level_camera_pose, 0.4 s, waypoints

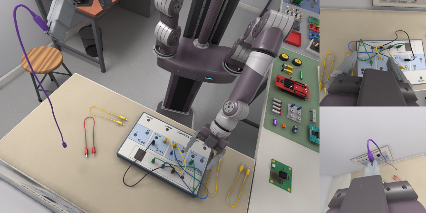R -181 245 326, -19 49 -85, -87 32 38, 2. L 225 639 211, -35 81 -46, -79 1 62, 90. Base. Camera 806, 10 83 55, 99 -12 0
R455561331481549415413532538002 L556660303465581454421501562090 B500500500

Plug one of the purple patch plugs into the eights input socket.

R455561331481549415413532538000 L556660303464581454422501562090
